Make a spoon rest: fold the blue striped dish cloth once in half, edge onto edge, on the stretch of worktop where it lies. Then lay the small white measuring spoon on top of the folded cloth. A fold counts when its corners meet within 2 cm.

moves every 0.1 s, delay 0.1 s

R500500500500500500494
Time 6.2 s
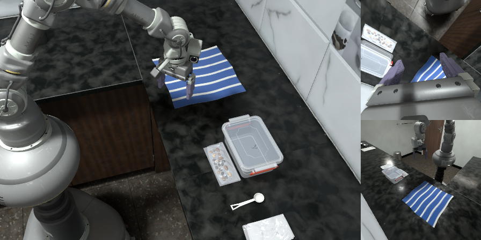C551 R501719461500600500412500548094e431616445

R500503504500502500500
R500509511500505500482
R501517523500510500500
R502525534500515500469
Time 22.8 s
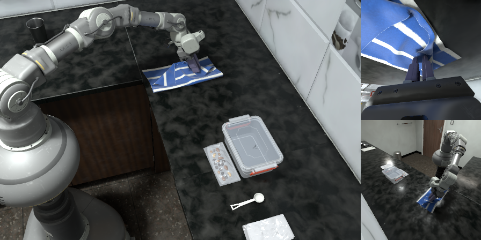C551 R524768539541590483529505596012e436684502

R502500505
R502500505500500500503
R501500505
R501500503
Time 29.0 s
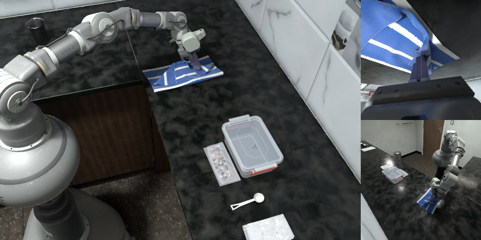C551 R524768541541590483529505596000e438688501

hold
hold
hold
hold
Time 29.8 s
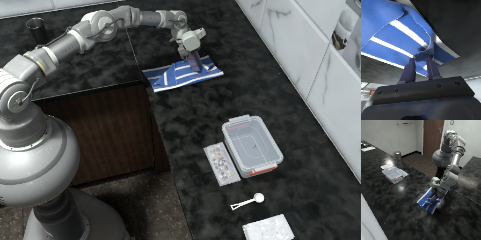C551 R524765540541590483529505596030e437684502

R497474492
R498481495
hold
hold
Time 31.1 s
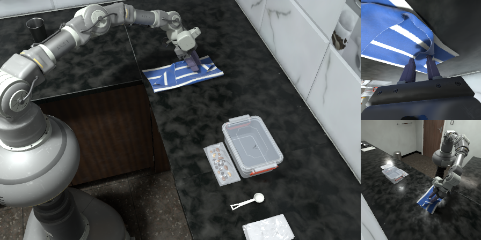C551 R524767541549585481531504595030e432685505

hold
R500501500
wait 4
R500501500500500500496
hold
hold
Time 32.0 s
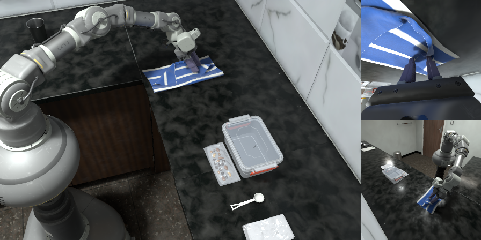C551 R524768541549585481531503595030e432685505

hold
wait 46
R500500500500500500490
R500500501500500500490
R500500502500500500490
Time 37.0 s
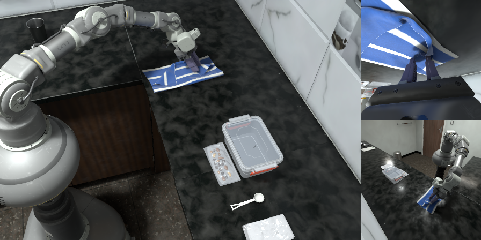C551 R524768541549585481531503595026e432685506

R501501503
R501500504500500500492
R502500504
R502500504500500500503
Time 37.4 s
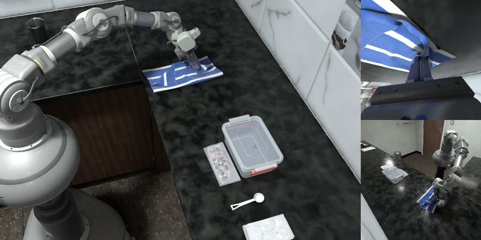C551 R524768543549585481531503595006e433687505

R502500504
R501501503
hold
R500500501
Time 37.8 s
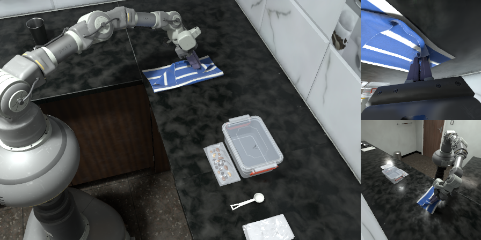C551 R524768544550585481531503595007e434689505

hold
R500500501500500500495
hold
hold
hold
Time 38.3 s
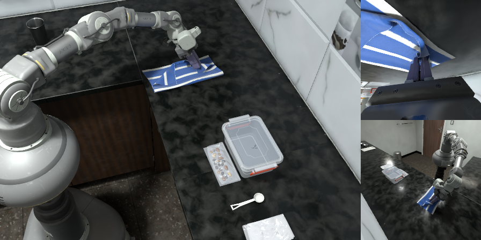C551 R524768544550585481531503595008e434690504

hold
hold
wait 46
R500498499
R500497499500500500515
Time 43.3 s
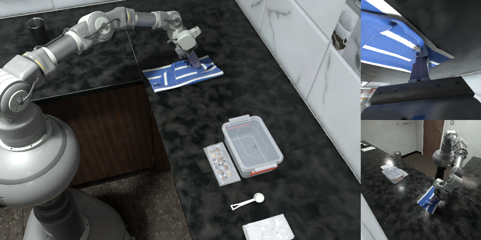C551 R524768544550585481531503595000e434690504

R500497500
hold
hold
R500497499500500500515
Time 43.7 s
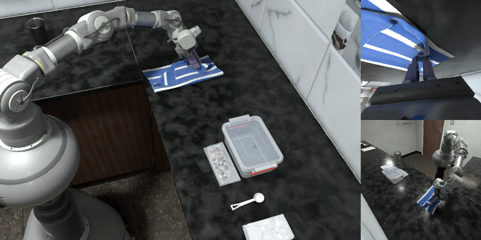C551 R524767544550585481531503595015e434689504

R499490497
R498482494
R497475492
R497474492
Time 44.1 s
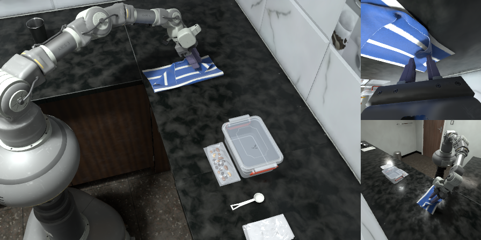C551 R524763543550585481531503595030e433686505

R498481495
hold
hold
R500499499
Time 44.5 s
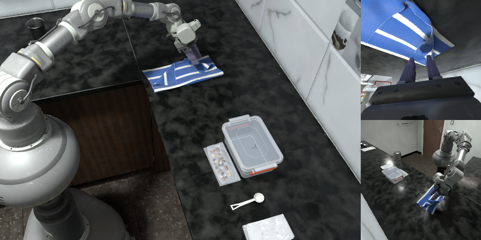C551 R524758541550585481531503595030e430678506

hold
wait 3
R501500500500496501500
R502500500499492503500
R504501499499487505500
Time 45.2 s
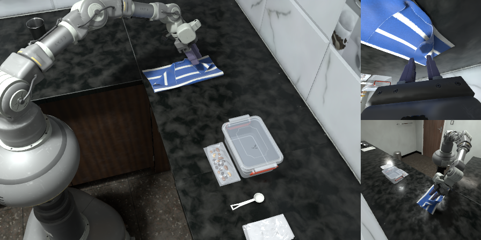C551 R524758541549585483527504596030e431677505

R505501498499484506500
R506502498499481507500
R506501498499479507500
R506501499499478508500
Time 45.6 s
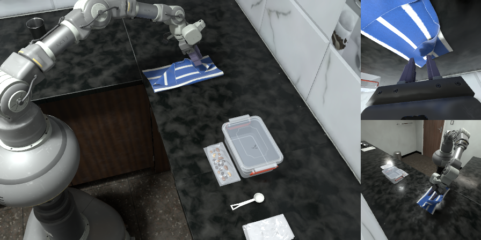C551 R526758541546588490509507599030e434674502

R506501499500478508500
R506501498500479508500
R505502497499479508500
R505501498499479508500
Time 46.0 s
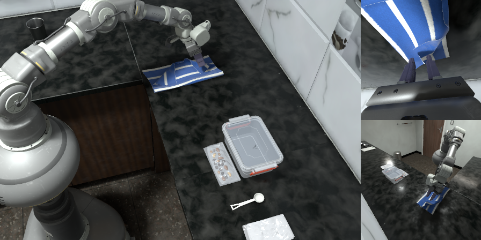C551 R528759540537593501478507597030e442671495

R505501498499479508500
R505501497500479508500
R504502497500481507500
R503501497500485506500
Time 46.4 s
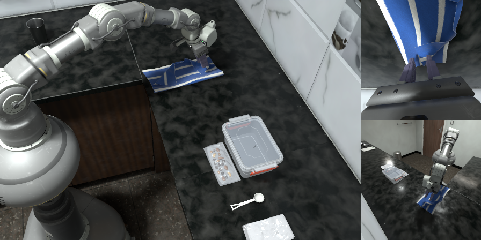C551 R529760539528596508456506590030e447673490

R503500498500489504500
hold
hold
hold
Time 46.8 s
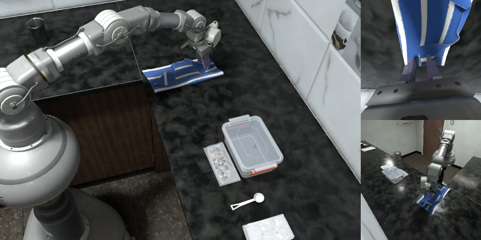C551 R530760539522597511445503584030e451677486

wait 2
R499507501499500501500
R498514501
R498520501499499501500
R499519501499499501500
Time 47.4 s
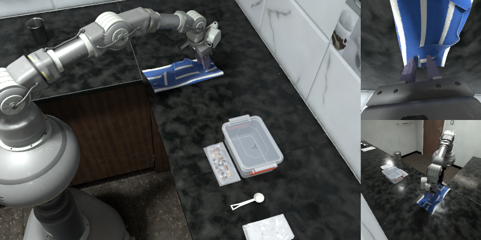C551 R530763539521597510445504584030e452681486

R499517500
R499514500
R499509500
R500503500
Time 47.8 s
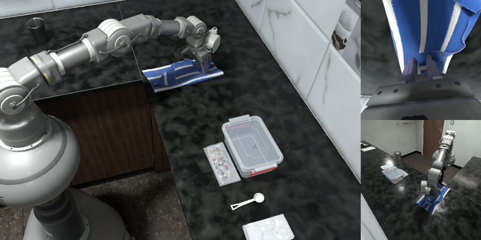C551 R530769539520597509444504583030e452686487

hold
hold
hold
R500501500500500500494
hold
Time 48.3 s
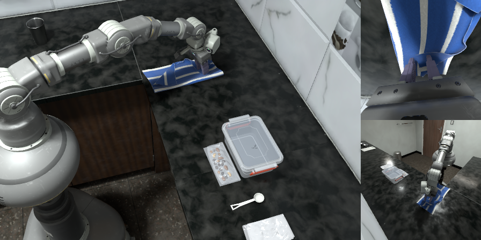C551 R530769539520597509444504583030e452687486

hold
hold
R499501500500500500494
hold
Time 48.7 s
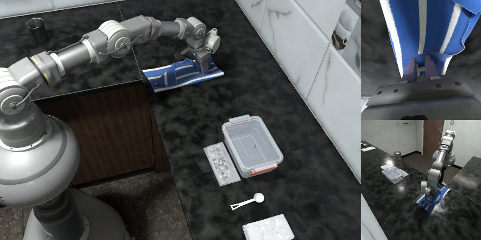C551 R530769539520597510444503583018e452687486

R498501502500500500493
R498501503
R497500504500500500497
R497500504
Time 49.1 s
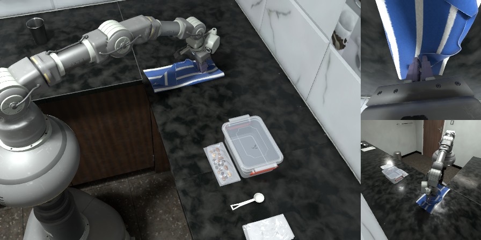C551 R529769540520597510444503583006e452687487

R497500504
R497501504
R497501503
hold
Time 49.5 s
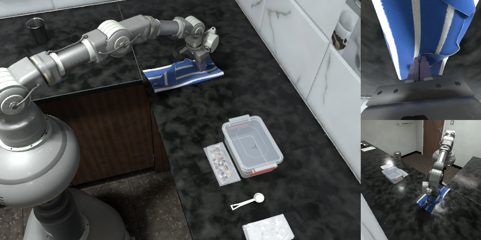C551 R528769542520597510444503583006e452687488

hold
hold
R500500500500500500495
hold
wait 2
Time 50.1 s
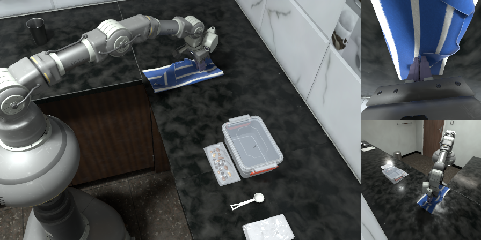C551 R528769542520597510444503583002e451687488

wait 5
R500496501501503500500
R500491501502506500500
R501488502504511499500
R501488503506516499500
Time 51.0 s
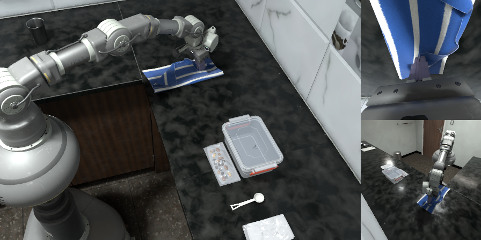C551 R528767542521597510448502585002e451684488

R501489504507520500500
R501490504508521500500
R501490504508521501500
R502490506509521500500
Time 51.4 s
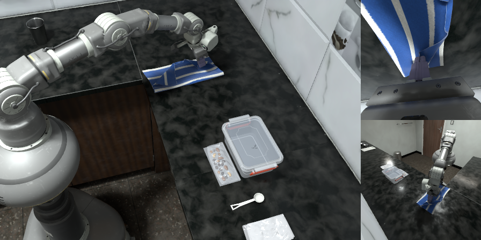C551 R529764543524596513469494595002e450679488

R502490508509522501500
R502492508509522501500
R503493508509521501500
R503495509510521501500
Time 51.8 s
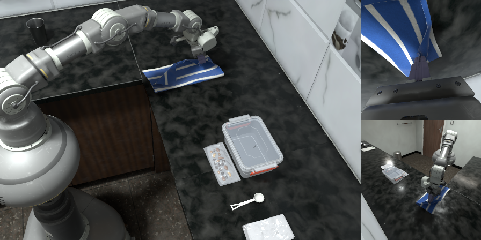C551 R529761546527595517495483599002e449677489

R503496510510521501500
R503497510510521502500
R503498511510520502500
R504499510511520503500
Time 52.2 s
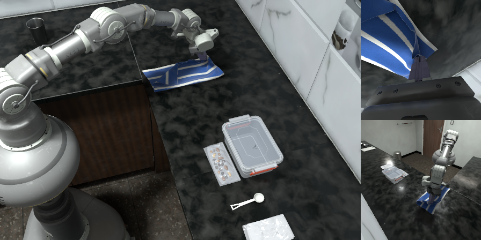C551 R530759549530593521521472594002e448677491

R503501510511521503500
R503502510511521503500
R503504510511520503500
R503504510511520503500
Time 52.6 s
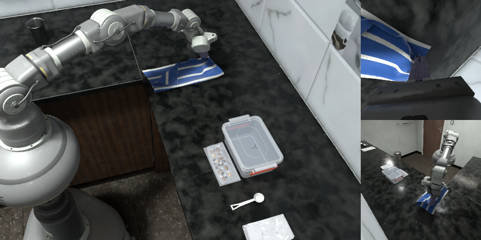C551 R532760553533591525545461581002e447680492

R503505509511520503500
R502506509511520503500
R502507508511520504500
R503507507512520504500
